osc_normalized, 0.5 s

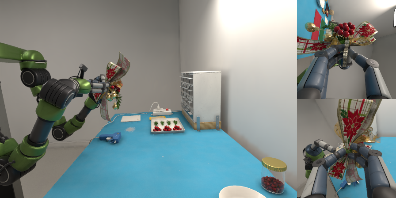R 597 -80 317, 60 80 -8, 74 -59 -31, 3, tips 0 -9 142, 12 16 147, -12 7 144. L 579 -30 313, 45 -89 2, 9 7 99, 1, tips 0 8 144, 12 -9 146, -12 -9 146. Camera 808 -790 364, -3 99 -17, 100 2 -6

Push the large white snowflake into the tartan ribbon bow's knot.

[0.000, 0.000, 0.000, 0.000, 0.000, 0.000, 1.00, 0.000, 0.000, 0.000, 0.000, 0.000, 0.000, 0.000, 0.000, 0.000, 0.000, 0.000, 0.000, 0.000, 0.000, 0.000, 1.00, 0.000, 0.000, 0.000, 0.000, 0.000, 0.000, 0.000, 0.000, 0.000]
